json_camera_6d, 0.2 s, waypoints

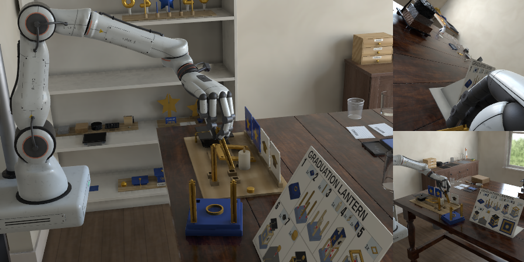R 66 6 1509, 12 99 8, 64 -2 -76, 9, tips 22 52 176, 34 82 178, 9 82 178, -14 60 80, -31 60 72. Base. Camera 778, -4 -93 -37
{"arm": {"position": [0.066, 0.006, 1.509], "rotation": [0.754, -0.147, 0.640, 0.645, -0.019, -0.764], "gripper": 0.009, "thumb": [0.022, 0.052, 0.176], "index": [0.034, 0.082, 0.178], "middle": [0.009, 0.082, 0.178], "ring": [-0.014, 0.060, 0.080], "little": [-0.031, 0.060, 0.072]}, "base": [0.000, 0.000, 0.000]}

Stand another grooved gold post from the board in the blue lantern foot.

{"arm": {"position": [0.074, 0.037, 1.488], "rotation": [0.790, -0.008, 0.613, 0.611, -0.057, -0.789], "gripper": 0.000, "thumb": [0.022, 0.064, 0.172], "index": [0.033, 0.075, 0.176], "middle": [0.008, 0.076, 0.175], "ring": [-0.014, 0.060, 0.080], "little": [-0.030, 0.059, 0.073]}, "base": [0.000, 0.000, 0.000]}
